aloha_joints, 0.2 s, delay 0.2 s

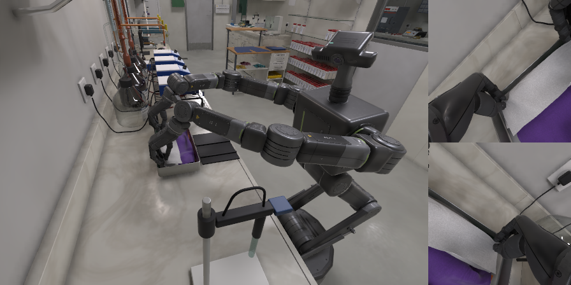R joints 106 38 -90 65 -103 66 -151, 694 -282 55, -2 0 -100, 100 0 -2, 0, tips 15 37 125, 21 52 126, 4 51 125, -13 51 122, -28 54 109. L joints 107 -5 -93 41 76 -65 42, 693 -65 55, 0 0 -100, -99 15 0, 0, tips 14 -36 125, 21 -51 126, 4 -52 125, -13 -52 121, -28 -54 109. Torso joints 208. Base. Camera 675 561 547, -23 -79 -57, -96 26 2
[1.869, -0.094, -1.629, 0.714, 1.327, -1.143, 0.734, 0.00, 0.014, -0.036, 0.125, 0.021, -0.051, 0.126, 0.004, -0.052, 0.125, -0.013, -0.052, 0.121, -0.028, -0.054, 0.109, 1.851, 0.671, -1.572, 1.128, -1.795, 1.144, -2.641, 0.00, 0.015, 0.037, 0.125, 0.021, 0.052, 0.126, 0.004, 0.051, 0.125, -0.013, 0.051, 0.122, -0.028, 0.054, 0.109, 0.208, 0.000, 0.000, 0.000]

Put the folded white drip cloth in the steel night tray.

[1.878, -0.110, -1.622, 0.679, 1.330, -1.147, 0.709, 0.13, 0.015, -0.031, 0.125, 0.021, -0.063, 0.126, 0.004, -0.062, 0.125, -0.012, -0.063, 0.121, -0.028, -0.065, 0.109, 1.860, 0.667, -1.567, 1.118, -1.800, 1.134, -2.645, 0.14, 0.015, 0.031, 0.124, 0.021, 0.063, 0.125, 0.004, 0.063, 0.125, -0.013, 0.064, 0.122, -0.028, 0.065, 0.109, 0.208, 0.000, 0.000, 0.000]
